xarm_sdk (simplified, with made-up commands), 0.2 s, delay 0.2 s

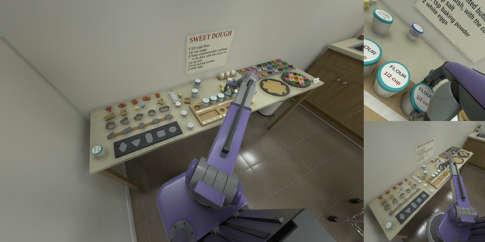R 531 -537 72, 0 -1 -100, 100 -5 0, 50, tips 16 13 122, 23 78 123, 6 77 123, -8 30 73, -18 31 65. Base. Camera 21 136 722, 53 -27 -80, -45 -89 0
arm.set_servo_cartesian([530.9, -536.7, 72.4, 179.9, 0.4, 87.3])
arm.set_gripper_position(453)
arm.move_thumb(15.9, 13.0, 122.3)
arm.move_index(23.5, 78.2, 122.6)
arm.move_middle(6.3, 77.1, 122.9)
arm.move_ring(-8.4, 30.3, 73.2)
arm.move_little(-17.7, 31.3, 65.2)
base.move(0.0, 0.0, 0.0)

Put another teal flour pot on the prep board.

arm.set_servo_cartesian([531.2, -537.2, 71.8, 179.9, 0.4, 86.3])
arm.set_gripper_position(501)
arm.move_thumb(15.8, 10.1, 122.5)
arm.move_index(24.1, 79.8, 123.1)
arm.move_middle(6.4, 79.2, 123.0)
arm.move_ring(-8.6, 30.2, 72.4)
arm.move_little(-17.7, 31.3, 63.9)
